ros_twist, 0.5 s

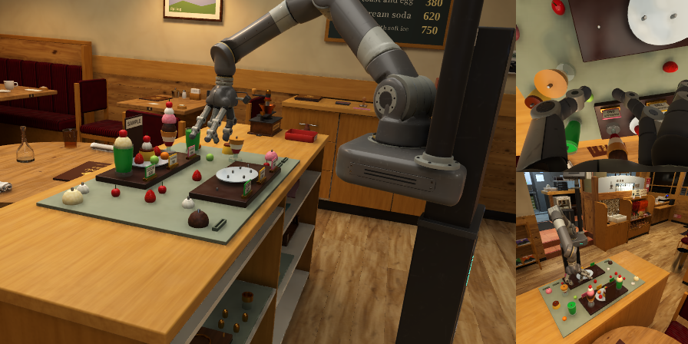R 679 -110 118, -1 3 -100, -4 100 3, 36, tips 0 -31 176, 30 125 157, 0 28 178, -30 125 157. Base. Camera -181 1108 444, 48 -83 -29, -85 -52 7

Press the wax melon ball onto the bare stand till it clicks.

twist: {linear: {x: 0.119, y: -0.054, z: -0.074}, angular: {x: -0.04, y: -0.01, z: 0.70}}
gripper: {position: 0.036}
thumb: {thumb_x: 0.000, thumb_y: 0.000, thumb_z: 0.000}
index: {index_x: 0.000, index_y: 0.000, index_z: 0.000}
middle: {middle_x: 0.000, middle_y: 0.000, middle_z: 0.000}
ring: {ring_x: 0.000, ring_y: 0.000, ring_z: 0.000}
cmd_vel: {linear: {x: 0.000, y: 0.000}, angular: {z: 0.000}}
